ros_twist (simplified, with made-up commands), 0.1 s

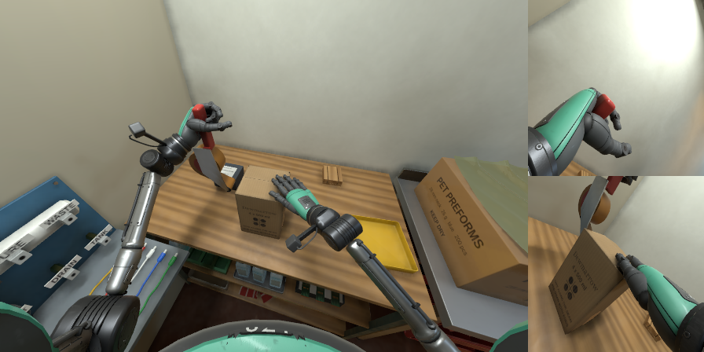R 428 -66 178, 38 19 -90, 81 40 43, 31, tips 56 104 74, 26 146 94, 5 155 101, -18 146 96, -40 123 85. L 546 116 451, 15 -97 21, -92 -21 -33, 21, tips 14 1 124, 19 -32 105, 6 -38 66, -10 -33 64, -20 -32 62. Base. Head 1 43. Camera 85 2 650, 73 1 -69, 2 -100 0

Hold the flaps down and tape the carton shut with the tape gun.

right_twist: {linear: {x: 0.000, y: 0.000, z: 0.000}, angular: {x: 0.00, y: 0.00, z: 0.00}}
right_gripper: {position: 0.016}
right_thumb: {thumb_x: 0.000, thumb_y: 0.000, thumb_z: 0.000}
right_index: {index_x: 0.000, index_y: 0.000, index_z: 0.000}
right_middle: {middle_x: 0.000, middle_y: 0.000, middle_z: 0.000}
right_ring: {ring_x: 0.003, ring_y: -0.010, ring_z: 0.008}
right_little: {little_x: 0.000, little_y: 0.000, little_z: 0.000}
left_twist: {linear: {x: 0.000, y: 0.000, z: 0.000}, angular: {x: 0.00, y: 0.00, z: 0.00}}
left_gripper: {position: 0.022}
left_thumb: {thumb_x: 0.000, thumb_y: 0.000, thumb_z: 0.000}
left_index: {index_x: 0.000, index_y: 0.000, index_z: 0.000}
left_middle: {middle_x: 0.000, middle_y: 0.000, middle_z: 0.000}
left_ring: {ring_x: 0.000, ring_y: 0.000, ring_z: 0.000}
left_little: {little_x: 0.000, little_y: 0.000, little_z: 0.000}
cmd_vel: {linear: {x: 0.000, y: 0.000}, angular: {z: 0.00}}
head: {pan: 0.00, tilt: 0.00}
